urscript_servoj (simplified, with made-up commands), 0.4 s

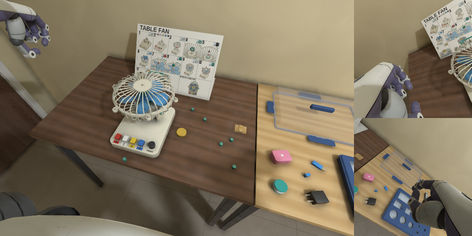R joints 117 111 -63 128 103 -101 19, 279 -451 425, 0 0 -100, 100 0 0, 0, tips 33 78 94, 29 110 121, 5 41 64, -10 38 59, -22 37 54. L joints 112 95 -79 118 80 -89 36, 423 474 393, 3 0 -100, -96 -28 -3, 14, tips 17 -27 107, 17 -67 108, 6 -44 74, -10 -40 66, -21 -39 60. Torso joints 683. Base. Head 17 50. Camera 123 23 630, 61 18 -77, 29 -96 0
right: servoj([2.0390, 1.9325, -1.1074, 2.2292, 1.8007, -1.7664, 0.3322])
right: rq_move(255)
right: set_thumb([0.033, 0.078, 0.094])
right: set_index([0.029, 0.110, 0.121])
right: set_middle([0.005, 0.041, 0.064])
right: set_ring([-0.010, 0.038, 0.059])
right: set_little([-0.022, 0.037, 0.054])
left: servoj([1.9491, 1.6627, -1.3762, 2.0606, 1.4006, -1.5529, 0.6365])
left: rq_move(219)
left: set_thumb([0.017, -0.027, 0.107])
left: set_index([0.017, -0.067, 0.108])
left: set_middle([0.006, -0.044, 0.074])
left: set_ring([-0.010, -0.040, 0.066])
left: set_little([-0.021, -0.039, 0.060])
set_torso([0.683])
set_base([0.000, 0.000, 0.0000])
set_head([0.2931, 0.8813])

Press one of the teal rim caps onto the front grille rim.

right: servoj([2.0384, 1.9315, -1.1078, 2.2288, 1.8002, -1.7659, 0.3328])
left: servoj([1.8634, 1.5495, -1.3910, 2.3019, 1.3169, -1.5804, 1.0233])
left: rq_move(217)
left: set_thumb([0.017, -0.026, 0.107])
left: set_index([0.017, -0.068, 0.107])
left: set_ring([-0.010, -0.040, 0.065])
set_base([0.000, 0.000, -0.0003])
